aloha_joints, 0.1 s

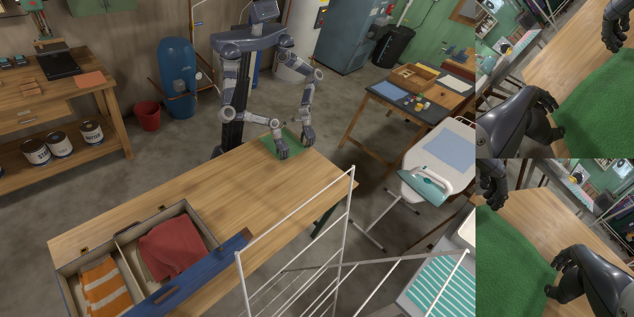R joints 29 52 -101 80 20 -54 64, 524 -47 34, 0 0 -100, 98 19 0, 37, tips 15 21 124, 21 73 126, 4 73 125, -12 73 121, -28 75 109. L joints 50 60 -113 87 24 -44 60, 521 168 35, 0 0 -100, -99 16 0, 36, tips 15 -21 124, 21 -73 126, 4 -72 126, -13 -73 122, -28 -75 110. Torso joints 647. Base. Camera 1285 -1020 1235, -53 43 -73, 55 83 9
[0.873, 1.044, -1.972, 1.511, 0.426, -0.764, 1.045, 0.38, 0.015, -0.021, 0.124, 0.021, -0.073, 0.126, 0.004, -0.072, 0.126, -0.013, -0.073, 0.122, -0.028, -0.075, 0.110, 0.511, 0.916, -1.768, 1.402, 0.343, -0.945, 1.117, 0.38, 0.015, 0.021, 0.124, 0.021, 0.073, 0.126, 0.004, 0.073, 0.125, -0.012, 0.073, 0.121, -0.028, 0.075, 0.109, 0.647, 0.000, 0.000, 0.000]

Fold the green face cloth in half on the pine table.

[0.871, 1.022, -1.978, 1.483, 0.405, -0.745, 1.047, 0.37, 0.015, -0.021, 0.124, 0.021, -0.073, 0.126, 0.004, -0.072, 0.126, -0.013, -0.074, 0.122, -0.028, -0.075, 0.110, 0.507, 0.897, -1.773, 1.375, 0.323, -0.923, 1.124, 0.38, 0.015, 0.021, 0.124, 0.021, 0.073, 0.126, 0.004, 0.073, 0.125, -0.012, 0.073, 0.121, -0.027, 0.075, 0.109, 0.648, 0.000, 0.000, 0.000]
